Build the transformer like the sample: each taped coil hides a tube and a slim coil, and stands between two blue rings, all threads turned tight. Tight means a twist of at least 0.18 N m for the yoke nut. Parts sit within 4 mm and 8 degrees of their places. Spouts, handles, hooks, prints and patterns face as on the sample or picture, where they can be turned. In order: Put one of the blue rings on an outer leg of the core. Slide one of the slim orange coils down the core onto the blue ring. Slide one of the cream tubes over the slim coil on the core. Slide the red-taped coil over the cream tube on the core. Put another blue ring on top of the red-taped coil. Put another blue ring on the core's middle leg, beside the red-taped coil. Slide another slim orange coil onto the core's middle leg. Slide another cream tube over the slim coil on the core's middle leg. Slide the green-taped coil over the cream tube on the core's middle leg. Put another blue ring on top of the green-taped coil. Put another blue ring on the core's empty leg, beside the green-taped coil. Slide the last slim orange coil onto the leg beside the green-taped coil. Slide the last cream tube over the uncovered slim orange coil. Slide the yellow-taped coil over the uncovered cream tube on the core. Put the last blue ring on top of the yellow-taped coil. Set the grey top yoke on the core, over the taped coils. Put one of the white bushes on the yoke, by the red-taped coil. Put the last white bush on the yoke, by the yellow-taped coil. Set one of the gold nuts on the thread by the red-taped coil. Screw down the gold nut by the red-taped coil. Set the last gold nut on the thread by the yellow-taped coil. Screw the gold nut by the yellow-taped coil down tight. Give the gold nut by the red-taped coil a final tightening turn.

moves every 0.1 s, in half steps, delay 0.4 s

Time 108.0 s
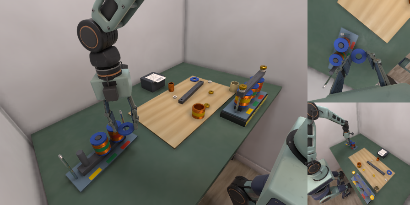C535 R463582338501600500600499505057e533466314

R423512467500502502500
R442522475
R470526488
R492522497
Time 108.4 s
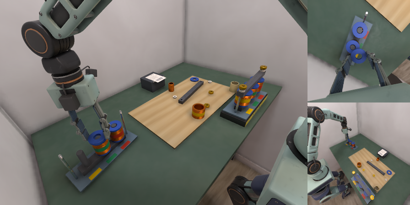C535 R442580328501600500600499504057e520477310

hold
R500502500
hold
R500500500
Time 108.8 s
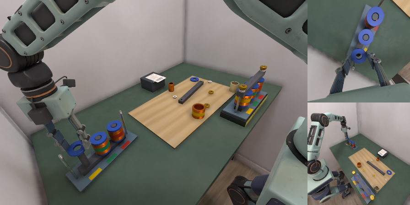C535 R429584322501600500600499503057e511487308

R500502500
R500506500
R500510500
R500514500
R500518500
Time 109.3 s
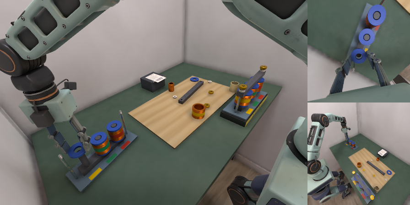C535 R429586322500600500600500503057e511488308

R500526500e495510511
R500534500e495512511
R500542502e491516505
R500546500
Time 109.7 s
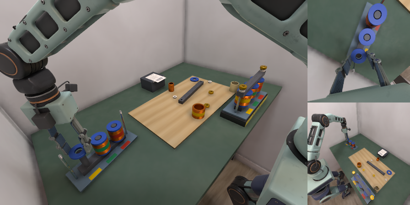C535 R429588322500600500600500503057e511488308

R500548500
R500540500
R500528500
R500516500
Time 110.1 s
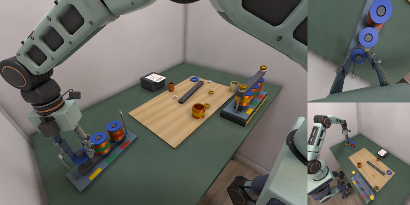C535 R429595322500600500600500503057e509491310

hold
hold
R500502500500502500512
hold
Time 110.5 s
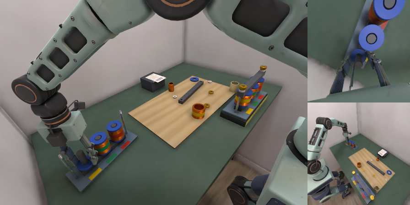C535 R429604322500600500600500503057e507495310

hold
hold
R500498500
R500488500
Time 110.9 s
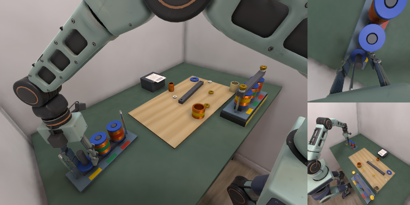C535 R429604322500600500600500502057e507496310

R500476500
R500454500
R498432500
R500410502
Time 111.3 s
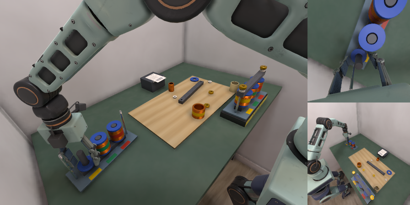C535 R429605322500600500600500502069e507496310

R505398507
R520402528
R534418548500498500480
R547450569
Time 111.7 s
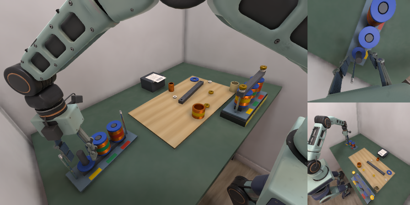C535 R429595322500600500600500502069e509491310

R559478583
R564500591
R562510591500498498500
R562514591
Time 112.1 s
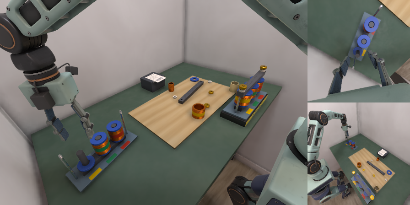C535 R433574328499600501600501502068e516481311

R561516589
R563514589500498500500
R564514591
R564514591
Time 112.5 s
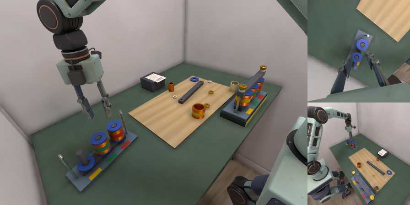C535 R447572347500600500600500503049e525475319

R562514591
R562512591
R563514589500498500500
R563514589
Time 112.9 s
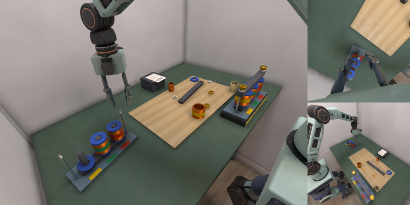C535 R460576367500600500600500505049e531473327

R562514591
R562514591502498500500
R563514589
R563514589
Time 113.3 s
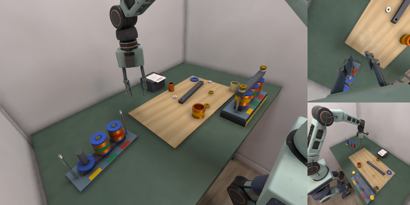C535 R474579387500600499600501505049e536474336

R564514591
R562514591
R562514591502498500500
R563518589
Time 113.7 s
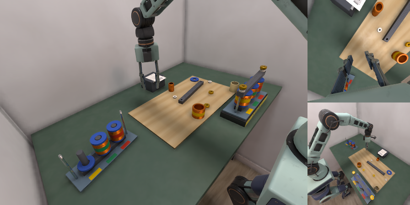C535 R488582407499600500600501507049e541477346

R561520585
R549526571500498500500
R537530554
R520530530
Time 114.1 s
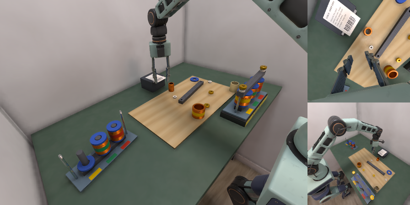C535 R502585427500600500600500507049e545485357

R507524509
R498512500
R498504500
hold
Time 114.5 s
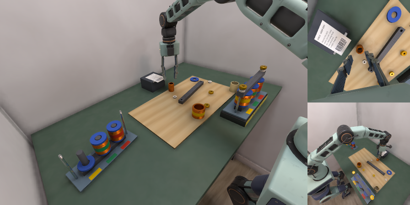C535 R514590443500600499600501508049e550496367

hold
R500506500
R500516500
R502530500
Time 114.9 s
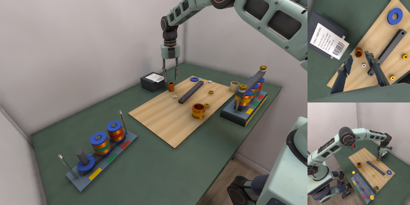C535 R514594444500600500600500508049e550498368

R502536500
R500530500
R500518500
R500508500
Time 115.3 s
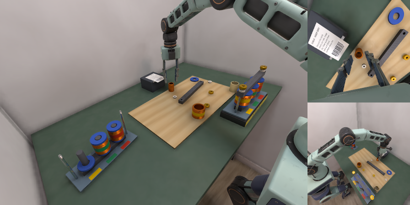C535 R514596444500600500600500508049e549498369

hold
hold
R500500500500500500480
hold
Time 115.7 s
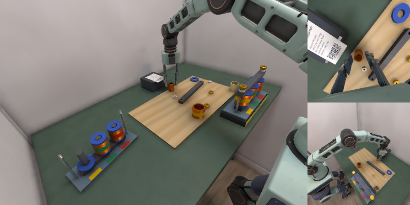C535 R515602444500600500600500508049e549501370

hold
hold
hold
hold
R500494500500500500494
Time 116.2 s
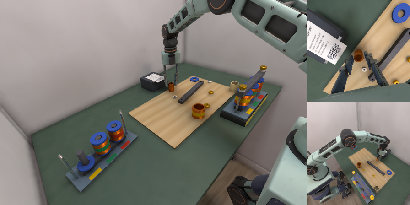C535 R515602444500600500600500508036e549501370

R500486500
R500466498
R498444496
R490424487
R478414470
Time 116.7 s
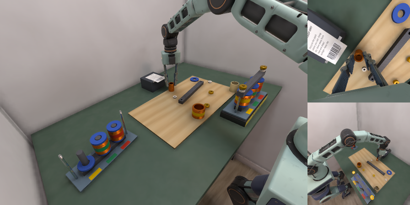C535 R515601444500600500600500508034e549501370

R464422450
R451440431
R444462420
R441476415
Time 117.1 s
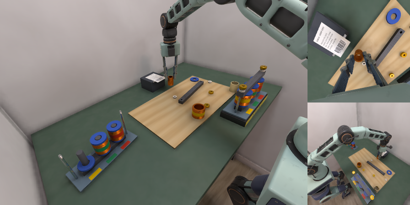C535 R513588442499600500600500508034e550495367

R439482411e486464453
R439484413e487470457
R439486413
R439486413
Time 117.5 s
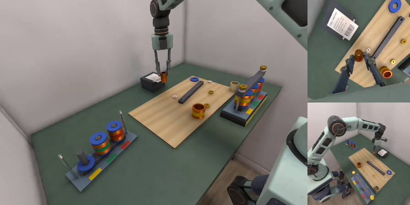C535 R502577427500600500600500508034e547483356

R439484411
R439484411
R439486413
R439486411
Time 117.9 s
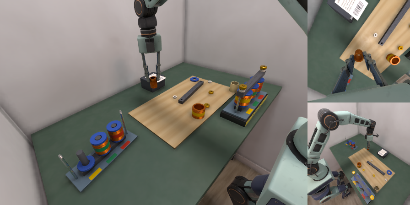C535 R488573407500600500600500508034e543475346

R439484413
R439484411
R439484413
R439484413
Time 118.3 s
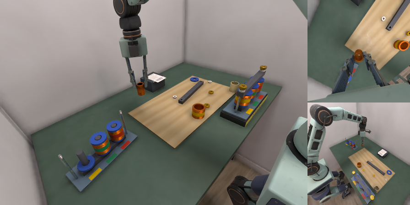C535 R475570388500600500600500508034e539471336

R437486411
R439486413
R439486413
R439486411
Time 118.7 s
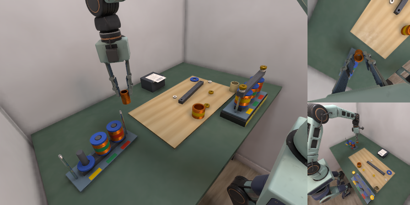C535 R461567368500600500600500508034e534470327

R439488411
R437490411
R441504415
R446528420
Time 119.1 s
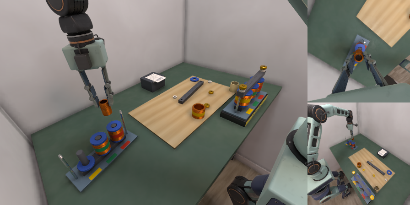C535 R447564349500600500600500508034e528472320

R458548441
R474560465
R490554487
R498538496
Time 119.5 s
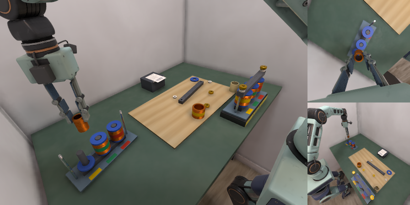C535 R434564329500600500600500508034e520478312

R500520500
hold
hold
hold
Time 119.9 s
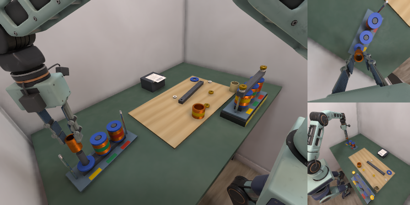C535 R429576322500600500600500508034e513485309

hold
R500504500
R500508502
R500514502
R500516500
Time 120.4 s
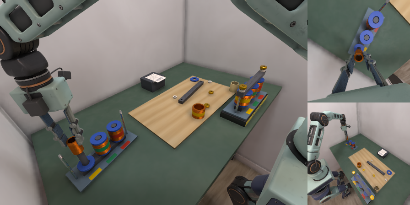C535 R429577322500600500600500508034e513485309

R502522500
R502528500
R500536500
R500542500
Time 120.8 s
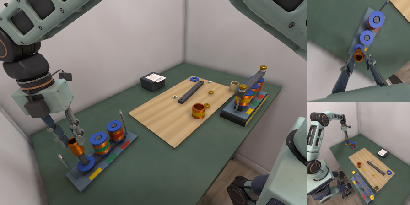C535 R429579323500600500600500508034e513486310

R500542500
R500534500
R500524500
R500514500
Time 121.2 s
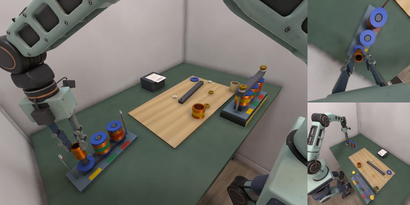C535 R429586323500600500600500508034e511488310

hold
hold
R500500500500500500511
hold
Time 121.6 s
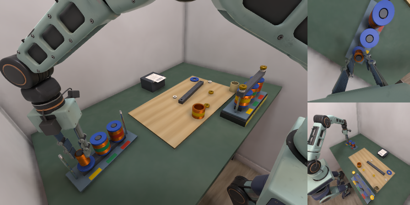C535 R429593323500600500600500509034e510490310

hold
hold
hold
R500490500
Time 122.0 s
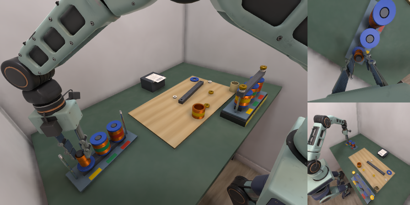C535 R429594323500600500600500509037e509491310

R500476500
R502454500
R504436501
R517420510
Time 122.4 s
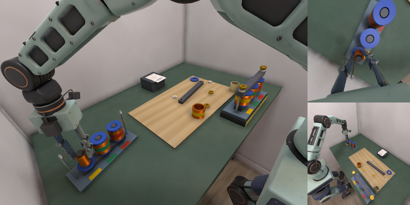C535 R429594323500600500600500509045e509491310

R535414522500500498510
R559430537
R577460549e563440524
R588486558500498500500e566444526
